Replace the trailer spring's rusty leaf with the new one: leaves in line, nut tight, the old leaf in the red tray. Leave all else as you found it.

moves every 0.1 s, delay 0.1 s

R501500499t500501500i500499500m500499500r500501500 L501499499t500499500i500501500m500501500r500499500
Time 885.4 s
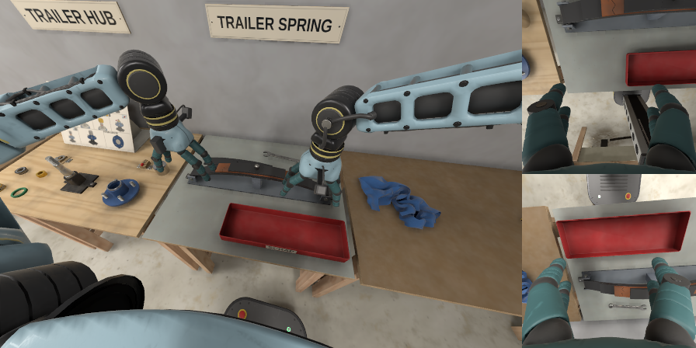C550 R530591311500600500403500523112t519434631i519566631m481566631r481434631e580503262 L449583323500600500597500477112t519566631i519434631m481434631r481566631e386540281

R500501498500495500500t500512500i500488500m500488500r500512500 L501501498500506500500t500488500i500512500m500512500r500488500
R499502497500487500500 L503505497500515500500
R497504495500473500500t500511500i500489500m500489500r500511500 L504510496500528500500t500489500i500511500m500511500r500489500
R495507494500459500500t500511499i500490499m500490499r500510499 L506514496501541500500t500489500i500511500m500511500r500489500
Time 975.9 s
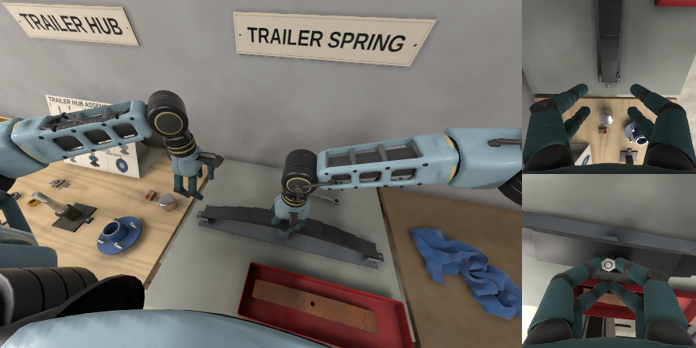C550 R517617301500600500599500483013t519485631i519514631m481507628r481492628e585532278 L455598320500600500477500403056t519536631i519464631m481464631r481536631e387545284

R492499505500574500500t500505498m500500499r500500499
R494499507501574500500i500494498r500499500
R496500509501574500500i500495498m500501500e487491502
R498500510500574500500t500508497i500493497m500498499r500502499e488490501
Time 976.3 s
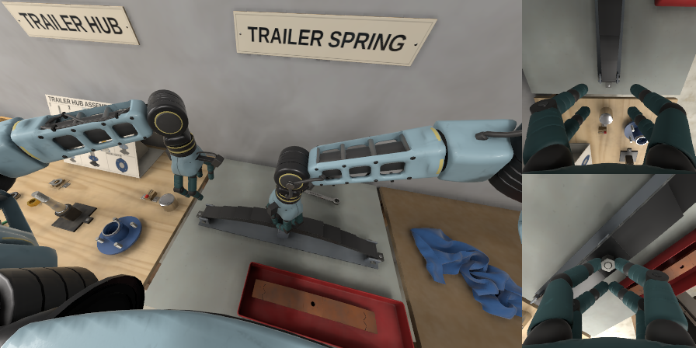C550 R514616303500600500548500412013t518485631i519514631m481507628r481492628e580530279 L455598320500600500477500403056t519536631i519464631m481464631r481536631e388545284

R501499510500574500500t500509497i500490497m500496499r500504499
R504499510500574500500i500490496m500495498r500505498
R506499509500574500500i500489496
R508499508500575500500i500490496m500497499
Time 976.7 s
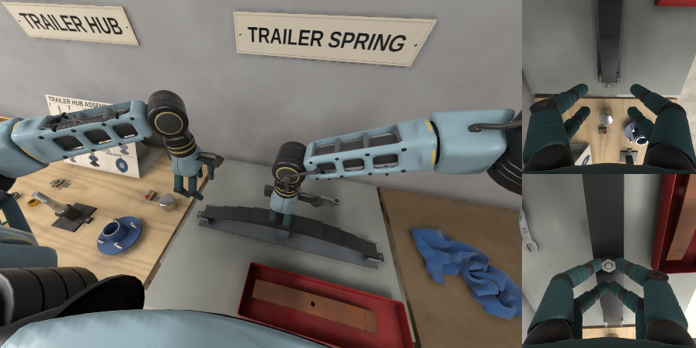C550 R513617307500600500472500404012t518486631i519514631m481506628r481493628e577527279 L455598320500600500477500403056t519536631i519464631m481464631r481536631e388545284

R510500506500575500500t500507497m500498499r500503499
R508499503500552500500t500504498i500495498m500499499r500501499
R502499498500504500500t500501500i500499500m500499500r500501500
R496499494500460500500t500498500i500502500m500502500r500498500
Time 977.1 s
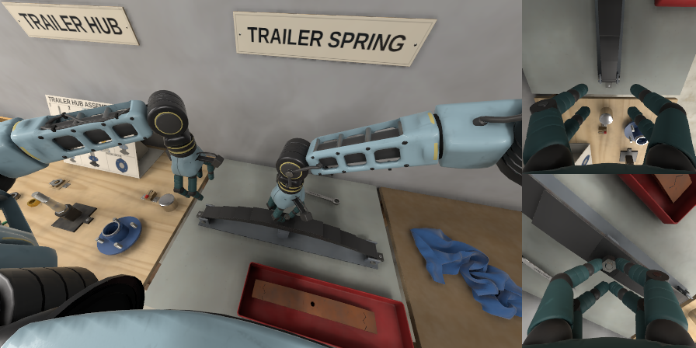C550 R516617310500600500408500460013t518486630i519515631m481506628r481493628e575524278 L455598320500600500477500403056t519536631i519464631m481464631r481536631e387545284

R493500491500435500500t500496500i500503500m500504500r500496500
R494500490500427500500t500496500i500504500m500504500r500495500
R496500489500426500500t500497500e504509502
R498500488500426500500t500498500m500502500r500498500
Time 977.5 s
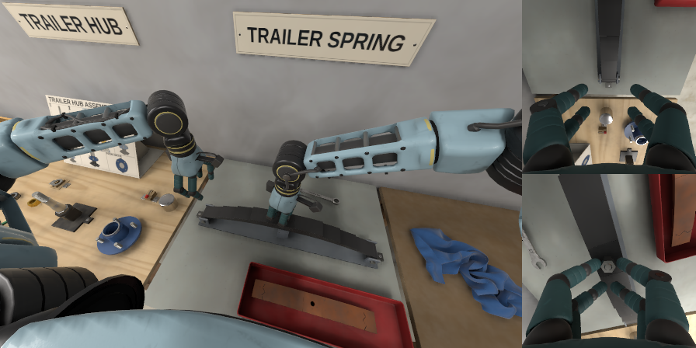C550 R514617308500600499450499414020t518482631i519518631m481509628r481490628e576527279 L455598320500600500477500403056t519536631i519464631m481464631r481536631e387545284

R500499487500426500500t500499500m500505501r500496501
R503499487500426500500m500507502r500495502
R506499489500426501500m500507502r500494502
R509500490500426501500m500506502r500495502e512507498
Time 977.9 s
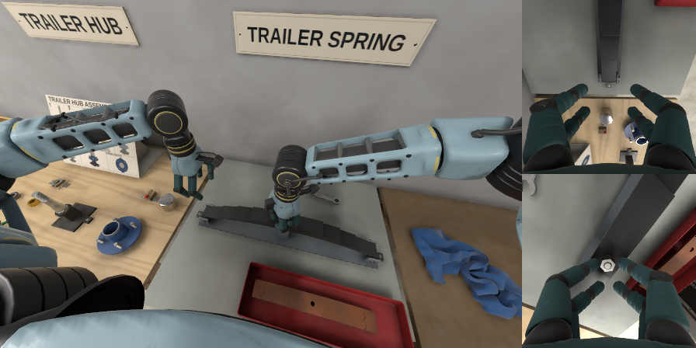C550 R514616303500600499547499412023t518480631i519520631m481515629r481485629e579530279 L455598320500600500477500403056t519536631i519464631m481464631r481536631e387545284

R510500492500426500500
R511500494501427500500
R512500496500427500500
R512500499500426500500r500499500
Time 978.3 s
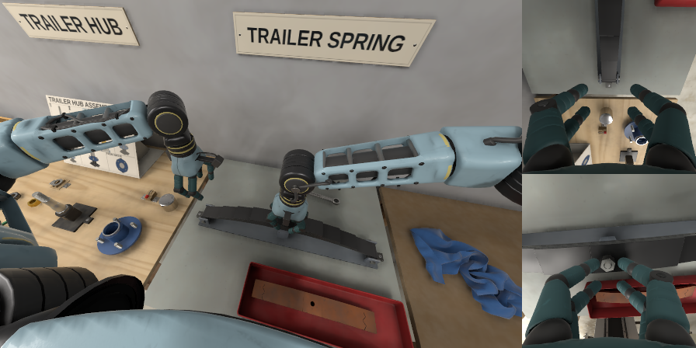C550 R517617301500600500598500481023t518480631i519520631m481519631r481481631e583532278 L454598320500600500477500403056t519536631i519464631m481464631r481536631e387545284

R512499501500426500500
R511499504500426500500e509506497
R510500506500426500500e508504497
R508500508500426500500
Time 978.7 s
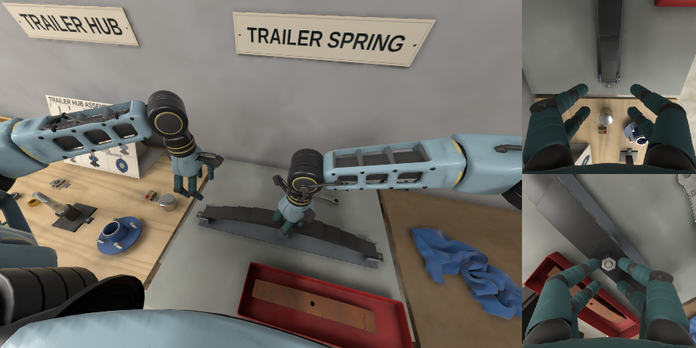C550 R521617302500600500576500565023t518480631i519520631m481519631r481480631e588535277 L454598320500600500477500403056t519536631i519464631m481464631r481536631e387545284

R506500509500426500500
R503499510500426500500
R500499511500426500500
R498499511500426500500t501504500i500495500m500496500r500505500e497506503
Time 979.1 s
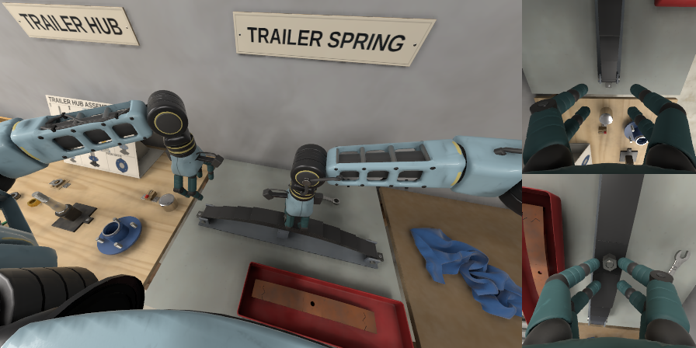C550 R522617306500600500496500600023t518480631i519520631m481519631r481480631e589537277 L454598320500600500477500403056t519536631i519464631m481464631r481536631e387545284

R496500509500426500500e492505505
R495500507500438500500t500504500i500495500m500496500
R496500503500461500500t500499500i500498499m500500501r500501500
Rt500502499i500492497m500495498r500505498
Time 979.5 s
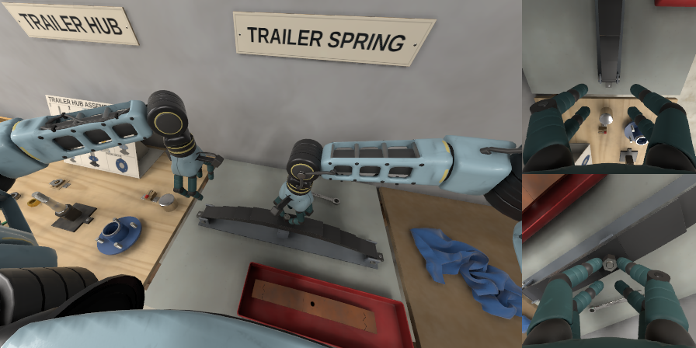C550 R521617309500600500428500570017t519484631i519517632m481516631r481484631e588539278 L454598320500600500477500403056t519536631i519464631m481464631r481536631e387545284

Rt500507497i500485494m500488495r500512495
Rt500513495i500478490m500480491r500519491
Ri500478490m500483492r500517492
R503499497500511500500t500512495i500477489
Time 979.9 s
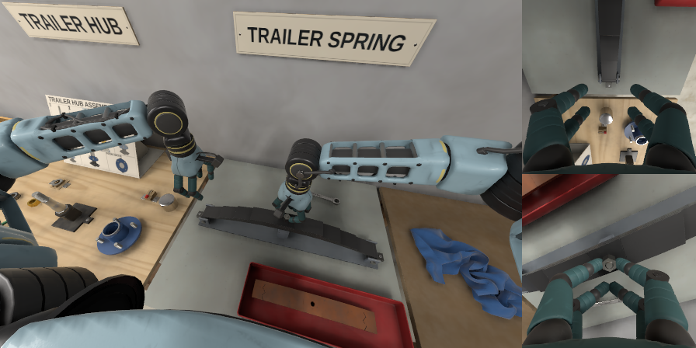C550 R521617309500600500419500558012t519486629i519514631m481506627r481494627e587540278 L455598320500600500477500403056t519536631i519464631m481464631r481536631e387545284

R505499494501535500500t500511496i500478490m500490495r500511495
R507499491501557500500i500479491m500490496r500510496
R506499488500570500500t500510496i500480491m500491496r500509496e505492496
R504499487500573501500i500481491m500492496r500508496
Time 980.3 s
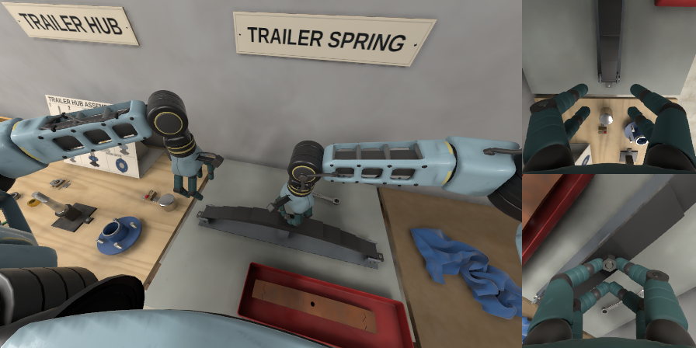C550 R522617308500600500452500588012t519487629i519515631m481506627r481495627e588539277 L455598320500600500477500403056t519536631i519464631m481464631r481536631e387545284

R502499487500573500500t500508497i500482492m500493496r500507496
R499499487500574500500i500483493m500493497r500506497
R497499488500574500500m500494497
R494499489500574500500t500508497e495493501
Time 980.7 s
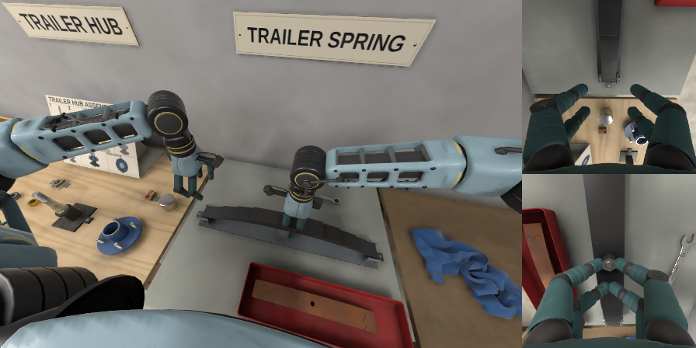C550 R522617304500600500527500596012t519487630i519515631m481506627r481494627e589537277 L454598320500600500477500403056t519536631i519464631m481464631r481536631e387545284

R493500491500574500500r500505498e492492502
R491500493500574500500i500485494m500495498e490492503
R490499495500574500500e490493503
R489499498500574500500e488493504
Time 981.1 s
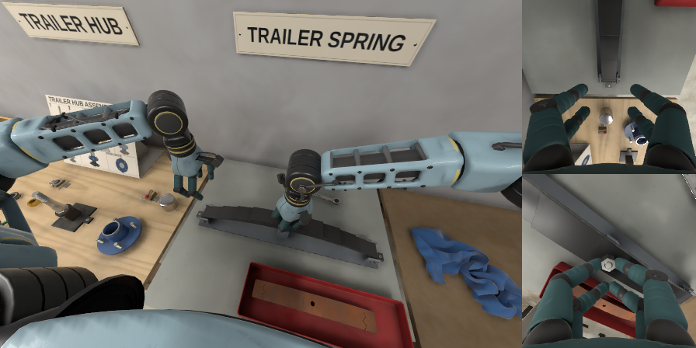C550 R519617301501600500596499528012t519486630i519514631m481506628r481494628e587534277 L455598320500600500477500403056t519536631i519464631m481464631r481536631e387545284

R490499501500574500500e487493504
R491500503501574500500
R492500505501574500500
R494499507501574500500
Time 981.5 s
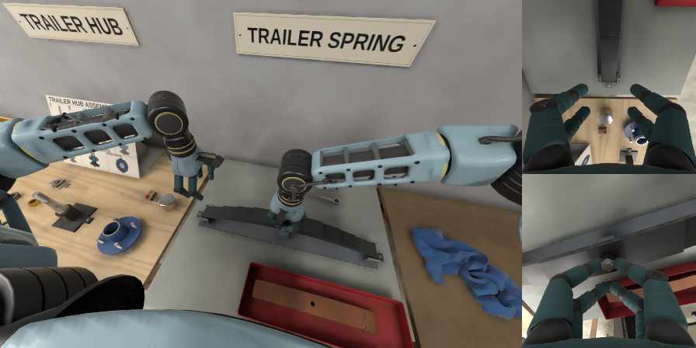C550 R516617301500600499587499452012t518485630i519514631m481506628r481494628e582532279 L455598320500600500477500403056t519536631i519464631m481464631r481536631e388545284

R496499509500574500500
R498499510500574500500e488492501
R501500511500574500500e489491500
R504499510500575500500
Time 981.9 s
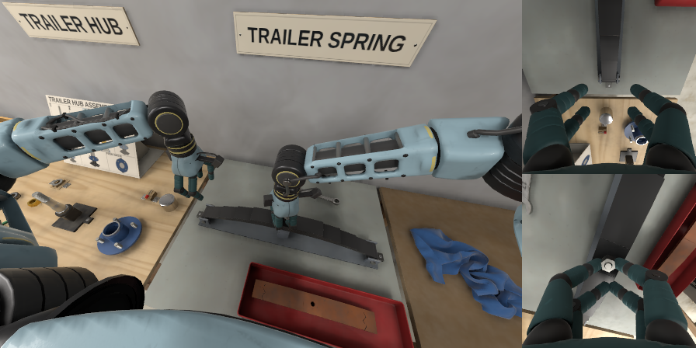C550 R513617305500600499506499400012t518485630i519513631m481506628r481494628e578530279 L455598320500600500477500403056t519536631i519464631m481464631r481536631e388545284

R507499509500575500500
R509499508500574500500
R511500506500574500500
R509499503500551500500t500505499i500492497m500497499r500503499
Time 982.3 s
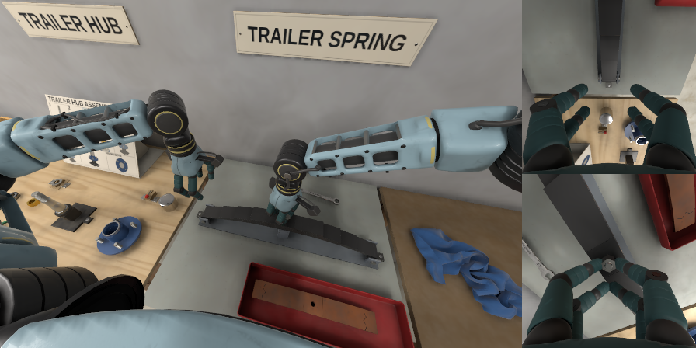C550 R515617309500600499425499434012t518486630i519514631m481506628r481494628e576526278 L455598320500600500477500403056t519536631i519464631m481464631r481536631e388545284

R502499498500505500500t500501500i500499500m500499500r500501500
R496500494500460500500t500497500i500501500m500502500r500498500
R493500491500435500500t500495500i500503500m500504500r500496500
R494500490501427500500i500503499
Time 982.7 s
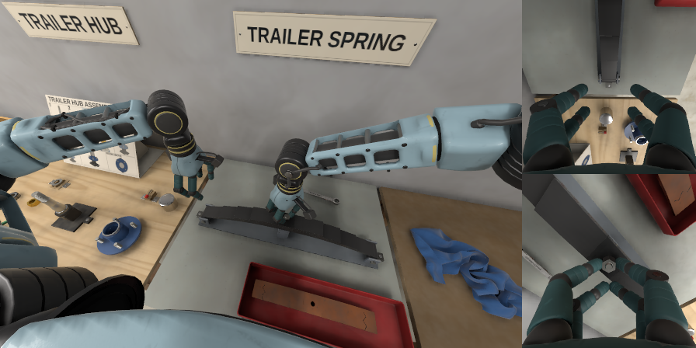C550 R515617309500600499424499435016t518484630i519516632m481508628r481493628e576525278 L455598320500600500477500403056t519536631i519464631m481464631r481536631e387545284

R496500489501426500500e504508502
R498499488501426500500t500501499i500502499m500503500r500497500
R500499487500426500500t500501500i500502500m500506502r500494502
R503500487500426500500t500500501m500507502r500492502
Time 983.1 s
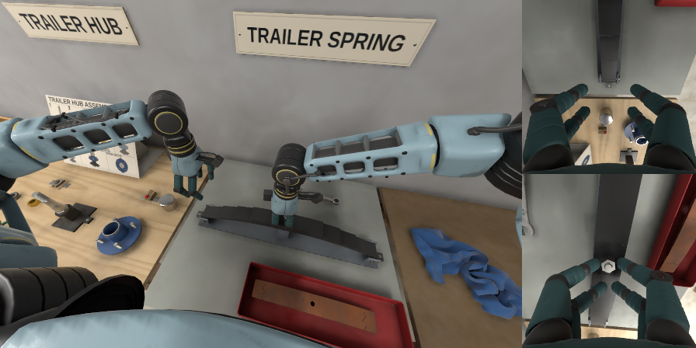C550 R513617305500600500504500400021t518482630i519519631m481511628r481489628e577529279 L455598320500600500477500403056t519536631i519464631m481464631r481536631e387545284

R506500489500426500500t500499501m500507502r500493502
R509500490500426500500
R510499492500426500500r500497501e512505497
R511499494500426500500t500499500
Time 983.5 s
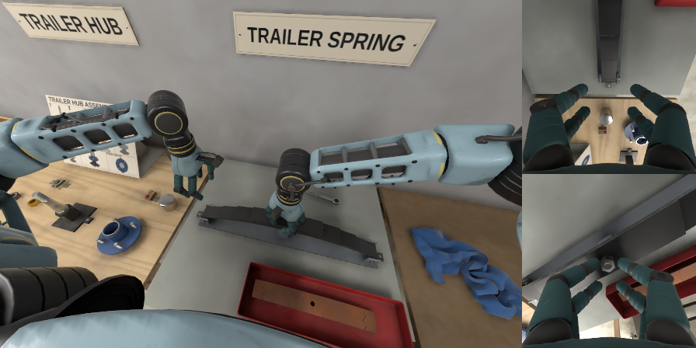C550 R515617302500600500581500441022t518481631i519519631m481518630r481482630e581532279 L455598320500600500477500403056t519536631i519464631m481464631r481536631e387545284

R512500496500426500500m500501501
R512500499500426500500
R512500501500427500500
R511499504500427500500e509506497
